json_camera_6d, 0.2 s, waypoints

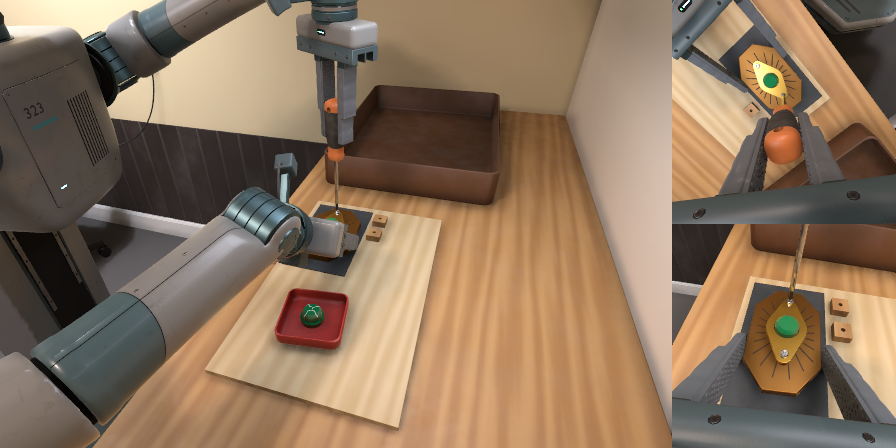R -18 23 705, 25 8 96, 95 16 -26, 88. L 2 -150 662, 2 81 58, -63 -44 64, 32. Base. Camera 1256, -2 -81 -58
{"right": {"position": [-0.018, 0.023, 0.705], "rotation": [0.176, -0.984, 0.034, 0.951, 0.161, -0.264], "gripper": 0.088}, "left": {"position": [0.002, -0.150, 0.662], "rotation": [-0.775, 0.381, -0.504, -0.631, -0.441, 0.638], "gripper": 0.032}, "base": [0.000, 0.000, 0.000]}

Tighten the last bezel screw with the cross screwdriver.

{"right": {"position": [-0.018, 0.024, 0.705], "rotation": [0.177, -0.984, 0.036, 0.951, 0.162, -0.265], "gripper": 0.077}, "left": {"position": [-0.001, -0.151, 0.662], "rotation": [-0.261, 0.565, -0.783, -0.965, -0.137, 0.223], "gripper": 0.000}, "base": [0.000, 0.000, 0.000]}
